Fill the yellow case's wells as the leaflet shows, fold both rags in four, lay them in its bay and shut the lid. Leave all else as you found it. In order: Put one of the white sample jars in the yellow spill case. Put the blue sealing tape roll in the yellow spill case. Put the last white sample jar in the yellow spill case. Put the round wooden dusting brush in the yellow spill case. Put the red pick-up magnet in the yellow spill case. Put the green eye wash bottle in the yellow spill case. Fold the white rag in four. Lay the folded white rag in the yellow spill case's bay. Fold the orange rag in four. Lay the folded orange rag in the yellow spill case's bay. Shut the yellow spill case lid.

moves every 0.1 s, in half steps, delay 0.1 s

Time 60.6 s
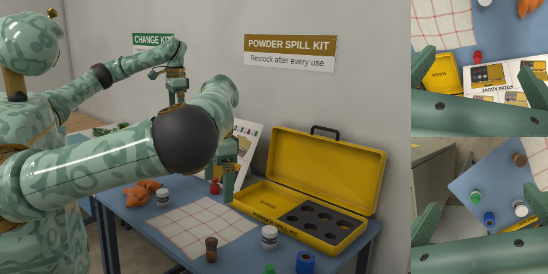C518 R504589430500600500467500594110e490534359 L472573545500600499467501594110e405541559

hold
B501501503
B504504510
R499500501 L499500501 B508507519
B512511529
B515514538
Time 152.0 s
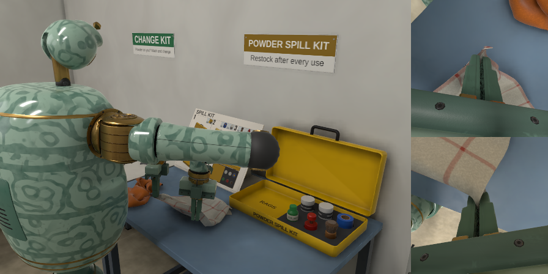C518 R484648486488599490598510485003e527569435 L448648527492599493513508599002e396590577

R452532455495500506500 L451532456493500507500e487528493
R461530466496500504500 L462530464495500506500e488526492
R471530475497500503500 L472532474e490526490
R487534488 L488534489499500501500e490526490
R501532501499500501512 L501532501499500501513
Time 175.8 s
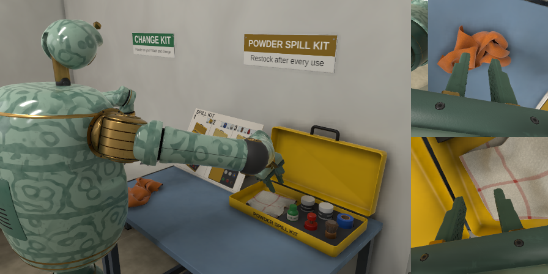C518 R559641538537588530429548448038e525578452 L421621573501600498574500567026e350575593

R383500502496492513500 L485580469487500488500
R374500502495490514500 L484586468487500488500
R371502502495490514500 L486582468487500488500
R368502502495492514500e498498520 L489566473491500489500
R371502502493492516500 L492544482494500492500
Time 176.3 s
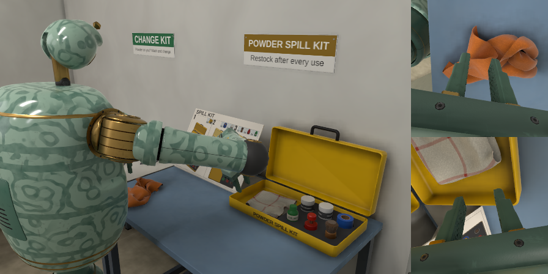C518 R525642539524593529429537440038e525578453 L417643565512598486574500568026e339590587

R370500504493490516500 L495522490
R368500502493490516500 L497506497499500499500
R370500501493490516500
R370500501493490516500
R371500499495492514500
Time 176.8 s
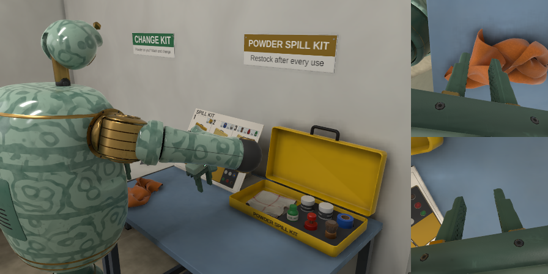C518 R489642540509597525431523432038e521581464 L416646564514598485574500567026e337591586

R371500499493492513500e471514560
R370500501493490513500e464514565
R371500502493490516500e458518565
R370500501493490516500e451522564
R373500501493492513500
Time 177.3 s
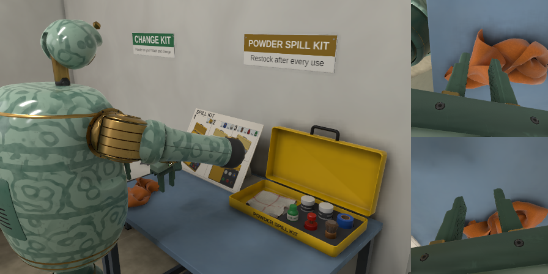C518 R453642540494598519434510425038e511586482 L416646564514598485574500567026e337591586

R376498501493492513500
R380500499493492513500
R411512498496494510500
R449524499499496507500
R479518499
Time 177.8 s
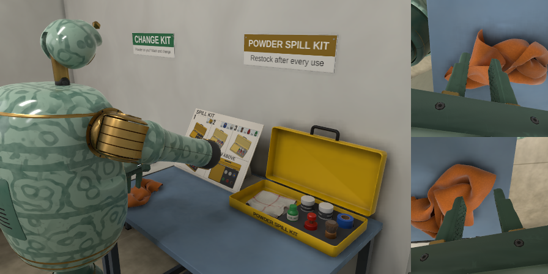C518 R426645540484598513439501421038e496593494 L416646564514598485574500567026e337591586

R496506499
hold
R500500500
R500504500 L499502499
R497522500 L499522499
R494540503 L500542497
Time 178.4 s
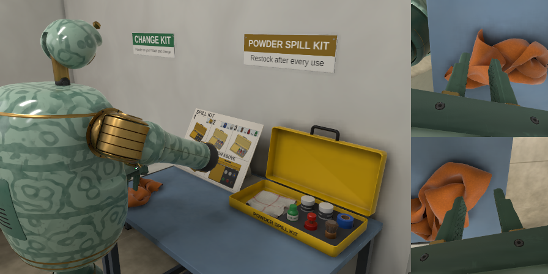C518 R426647540484598513439500421038e495595493 L416647564514598485574500568026e337592585

R493548504499498499500 L498550496
R493548502 L497550497
R494538500 L499540499
R497530500 L500530497
R500526500 L501526499
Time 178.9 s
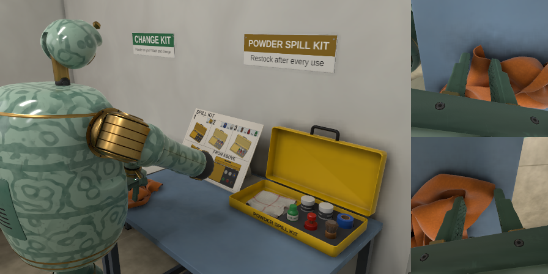C518 R424659541484598512439500420038e491601492 L416659564514598485574500567026e337598582

R500524500 L501524499
L499520499
R501516499499500501490 L497516500499500501494
R503512497 L496510502
R504508496497500500490 L499508504500500500490
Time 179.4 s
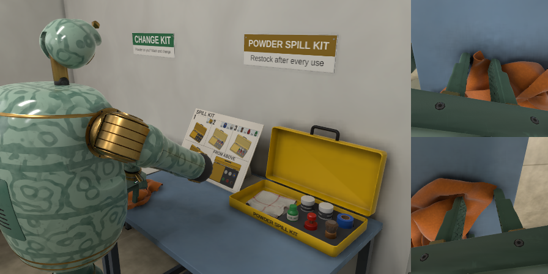C518 R424660541484598514440501420029e491602492 L416661563514598485574500567021e337598582

R503508497 L497506503
R500508497499502501490 L499506501500500500493
R500506497 L499504501499500501494
R501506496497500500495 L499504501499500501495
R501506499497500500495
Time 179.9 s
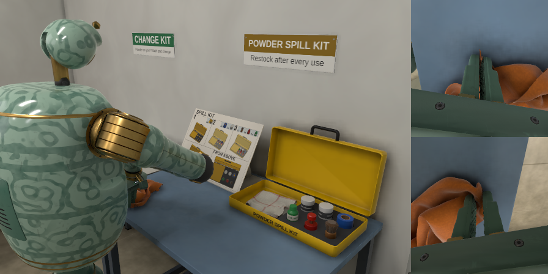C518 R424660541484598513439500421005e492602491 L416661564514598484574500567004e337598582

R500506500 L499506499
hold
R501506499 L497504500
R501504499500500500490
hold
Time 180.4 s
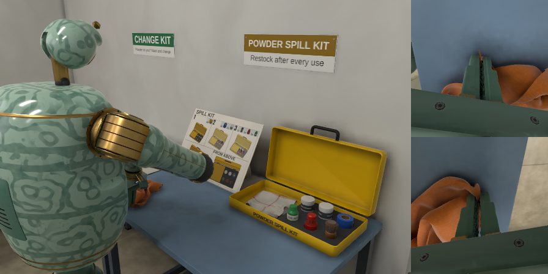C518 R424660541484598513439500421004e492602491 L416661564514598484574500567003e337598582

L497504500501500501500
hold
hold
R508478500493500493500 L503476503507500507500
R516448501487500485500 L510446507515500514500
R527422503485502481500 L521422509519500518500
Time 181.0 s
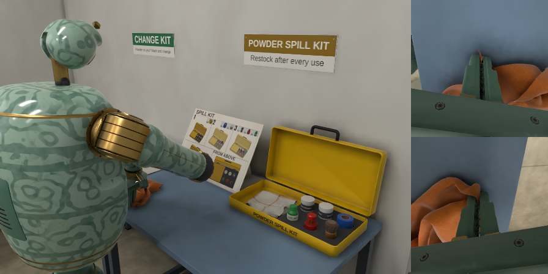C518 R426657541487599510439500421004e492596495 L416657564511599488574500567003e340596584

R538410506484502479500 L531410510519500518500
R553408508490504482500 L543408513514500511500
R564416511497506486500 L551414518510500501500
R571420512501506490500 L559418520507500496500
R577424512503506491500 L561424519504500493500
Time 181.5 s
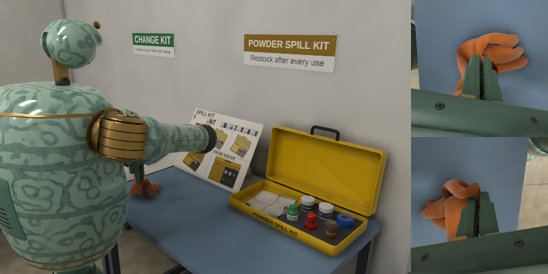C518 R439633543503600502437503423004e498576500 L428634568503600502574497567003e359583592

R580428512504506490500 L560430521505500491500
R581430513507504490500 L561432522507500490500
R581434513508504488500 L561434522508500488500
R584436513511506488500 L564434522511498488500
R587436513511508488500 L563436524512498487500e542478496
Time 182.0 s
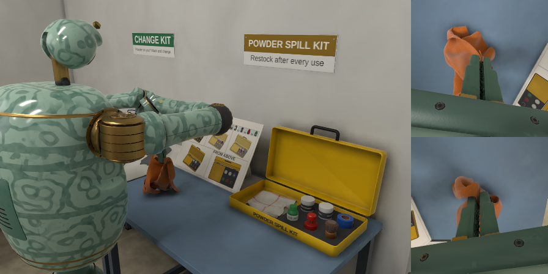C518 R462614547512599508434514426004e509560492 L445615574511599507573487567003e372572593

R587438513511506488500 L561440522512500487500
R587442516511506488500 L561444522512500487500
R590444516512506490500 L564444522512500487500
R591448514512506490500 L567448522512500490500
R592452516514506491500 L569450524514500491500
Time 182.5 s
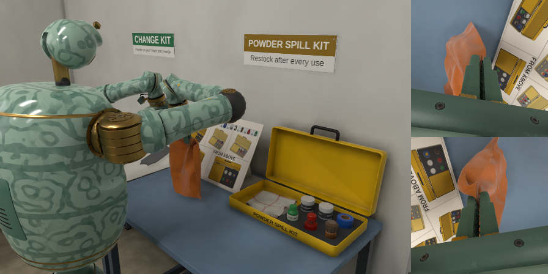C518 R486598551522596518432528433004e516550481 L463598581522596518571472565003e385565590

R578462513513504493500 L557460518511500491500
R557474510510502493500 L540474513510498493500
R526500502 L514500505
R497530492501502499500 L493528493
R471560473497502503500 L470560477497500503500
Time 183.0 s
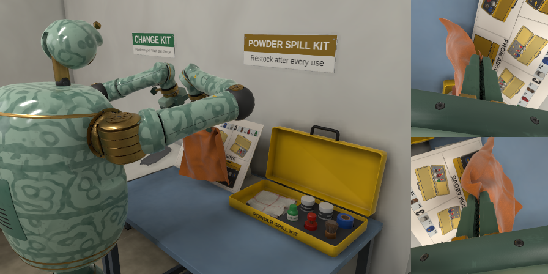C518 R502593553527593525432537437004e519550475 L474593583527593525568463563003e391564587

R453580456492500509500 L452582460492500509500
R440592444486500515500 L439594448488500513500e468550508
R436594440484500517500 L433596442484500517500e472548504
R433598437482500516500 L430598440484500520500e472548501
R433596437482500516500 L430598440484500520500
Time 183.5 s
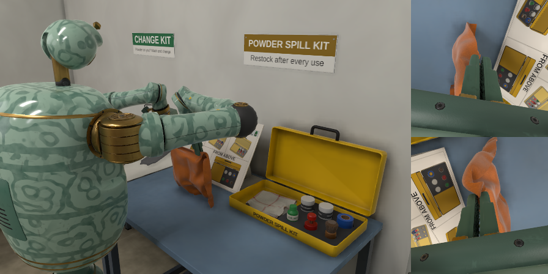C518 R488615541517597516428523434004e521564473 L460616571518597516572476566003e383577588

R433594437482500519500 L430596440484500520500
R433590437482502519500 L432590441482500519500
R433584437481500520500 L432586441481500520500
R433580437481500520500 L432582441481500520500
R436574440479500522500 L435574444481500523500
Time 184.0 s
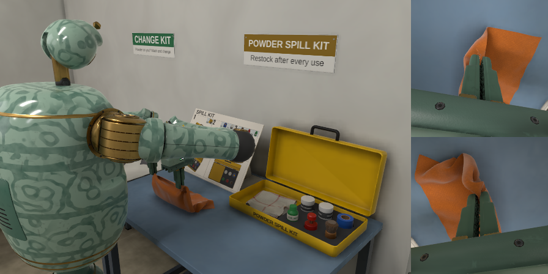C518 R470640525500600500426500432004e518582471 L442640555500600500574500567003e376589587

R440566444478500523500 L438566447479500525500e484542485
R449556452485500516500 L446558455485500516500
R458548460495500506510 L455550463495500506510
R462542464 L461544469
R467536471499500501512 L467536471499500501513
